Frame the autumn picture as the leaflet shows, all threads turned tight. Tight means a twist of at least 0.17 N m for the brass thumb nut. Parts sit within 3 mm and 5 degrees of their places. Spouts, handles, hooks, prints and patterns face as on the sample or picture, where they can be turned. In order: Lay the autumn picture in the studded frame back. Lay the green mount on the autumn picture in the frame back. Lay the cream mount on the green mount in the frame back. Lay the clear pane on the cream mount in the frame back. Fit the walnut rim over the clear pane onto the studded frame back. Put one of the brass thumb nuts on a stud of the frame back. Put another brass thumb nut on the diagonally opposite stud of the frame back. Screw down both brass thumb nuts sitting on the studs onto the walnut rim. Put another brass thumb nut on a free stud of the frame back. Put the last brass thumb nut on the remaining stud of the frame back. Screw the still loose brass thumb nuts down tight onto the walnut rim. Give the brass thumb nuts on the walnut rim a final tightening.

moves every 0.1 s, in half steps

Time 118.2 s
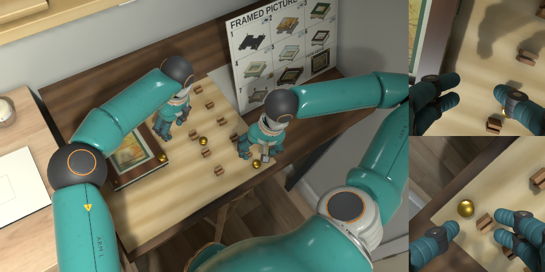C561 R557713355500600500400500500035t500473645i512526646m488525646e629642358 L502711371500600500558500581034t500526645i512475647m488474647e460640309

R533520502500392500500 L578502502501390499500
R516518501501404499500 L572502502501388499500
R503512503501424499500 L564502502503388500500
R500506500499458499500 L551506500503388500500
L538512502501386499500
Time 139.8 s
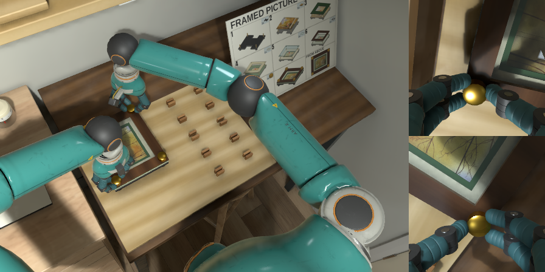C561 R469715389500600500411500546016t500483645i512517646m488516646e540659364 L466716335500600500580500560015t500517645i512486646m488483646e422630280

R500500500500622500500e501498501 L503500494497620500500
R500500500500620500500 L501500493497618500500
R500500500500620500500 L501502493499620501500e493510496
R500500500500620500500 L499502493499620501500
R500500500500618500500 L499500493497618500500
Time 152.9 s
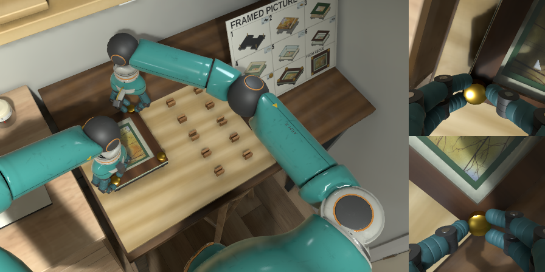C561 R469715389500600500405500531016t500483645i512517646m488516646e540659364 L465716335500600500569500572015t500517645i512487645m488483647e421630280

R500498500500608500500 L503500497497608500500e496508501
R500500500500610500500t500510496i500492498 L503502497497608500500
R500498500500606500500e499500499 L503500494497604500500
R500498500500584500500 L501500496497582500500
R500500500500558500500m500495498 L500500494499558501500
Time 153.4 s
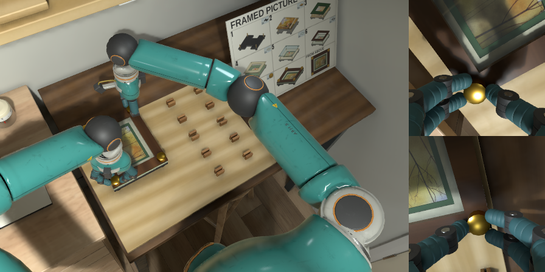C561 R469715388500600500468500595016t500483645i512517647m488516646e540660364 L465715335500600500599500489015t500517645i512487646m488483647e421632280

R501500501500530500500 L501500496500530500500
L500500497
R501500501
hold
Rt500514494i500490496m500493498 Lt500488495i500507497m500511495
Rt500522489i500484493m500487495 Lt500480490i500514494m500518492
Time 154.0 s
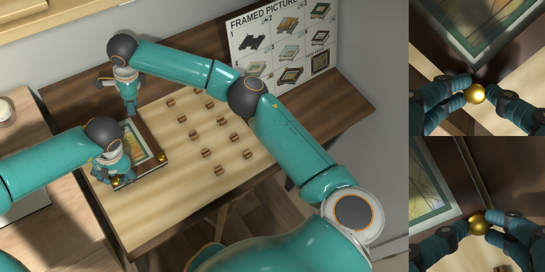C561 R469715388500600500481500598015t500483645i512516646m488515646e540660364 L465716335500600501597500475015t500516645i512487645m488483647e420633280

R501500501500500500500t500526486i500480491m500483493 L500502497500500500500t500475487i500517493m500522490
Rt500527486i500480491m500483493 Lt500475487
R501500501500502500500 L499500496499502501500
hold
R501502501500502500500i500479491 L499502496497502500500
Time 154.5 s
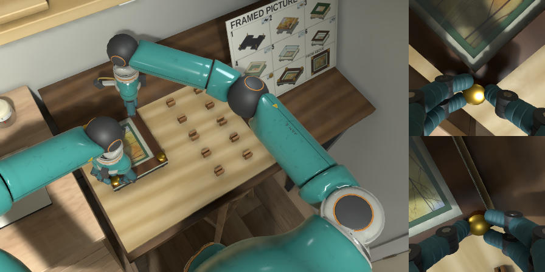C561 R469715388500600500483500598013t500484645i512516646m488514645e540660364 L466716335500600500596500473013t500516644i512488645m488483646e420633280

R501502501500512500500 L499502496499510499500
R500502503499524499500 L499502496500524500500
R499502501499542499500 L499502496499542501500
R499500501500558500500 L500502494497558500500
R499502501500564500500e500498500 L499502496497566500500e499502499
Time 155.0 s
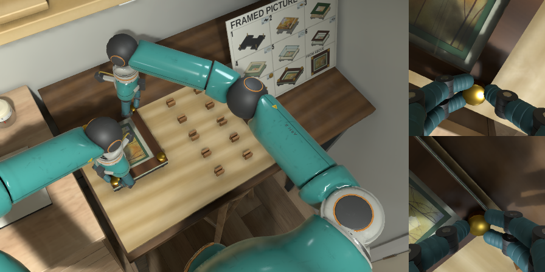C561 R469715388500600500519500598013t500484645i512516646m488514645e539661364 L466716335500600500580500441012t500515644i512489645m488483646e420634280

R499502501500566500500 L499502496499566501500
R499500501500566500500 L499500496499566501500
R499502501500566500500 L499500496497566500500i500514494m500523489
R499502501499566499500 L499500496497568500500
R500500503499566499500 L499500496500568500500
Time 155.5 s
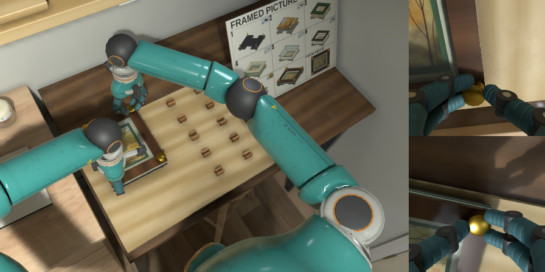C561 R468715388500600500572500570014t500484645i512516646m488514646e539661364 L466716334500600500531500405011t500514644i512490645m488481647e419636280

R499502501500566500500 L499500496500568500500e499502499
R499502501500568500500e500498500 L499500496499568501500t500478489i500512495m500524490
R500502500499566501500 L500500497499568501500
R500502500500564500500i500482492m500479491 L500500500499566499500
R500504500499554499500t500524487m500476490 L501500501499554499500
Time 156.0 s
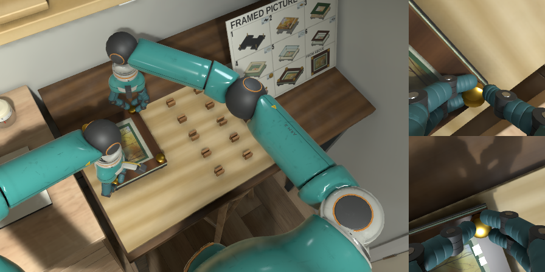C561 R468714389500600501599500517005t500492641i512511645m488519647e539661364 L465716333500600500472500404010t500514644i512492644m488481646e418637279

R499508496499538499500 L501500501500542500500i500509496
R499508496499526499500t500517491i500485493m500476490 L501500501500530500500
R497508494497518500500 L500500503500520500500t500479489i500506496m500526488
R497508494497512500500 L499500504500512500500
R497508494499508499500 L499500504500508500500
